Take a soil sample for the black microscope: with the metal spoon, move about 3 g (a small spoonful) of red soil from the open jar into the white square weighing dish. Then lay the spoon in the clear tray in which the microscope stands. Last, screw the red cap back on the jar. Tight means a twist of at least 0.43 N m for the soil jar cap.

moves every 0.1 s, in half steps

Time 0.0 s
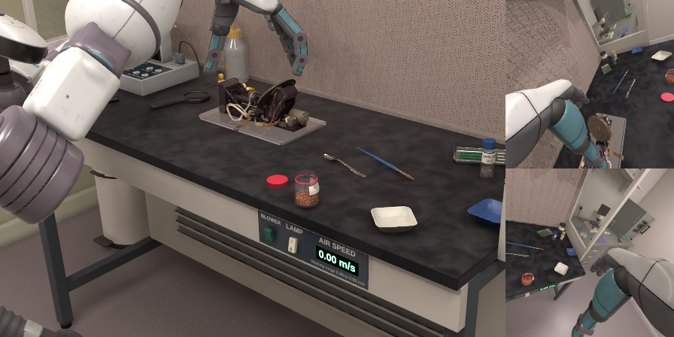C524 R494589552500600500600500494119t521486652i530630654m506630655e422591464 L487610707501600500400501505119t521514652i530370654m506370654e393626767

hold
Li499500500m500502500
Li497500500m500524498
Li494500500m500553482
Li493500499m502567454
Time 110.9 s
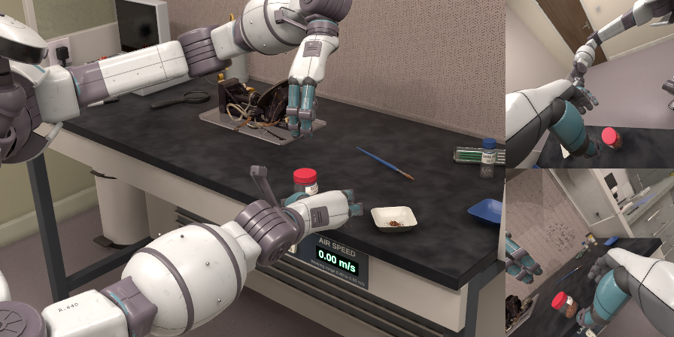C524 R520665572494537593600501506076t521510653i529606654m506606654e410650446 L518636607500600498525502597071t521488653i534397655m509396655e462627708

done
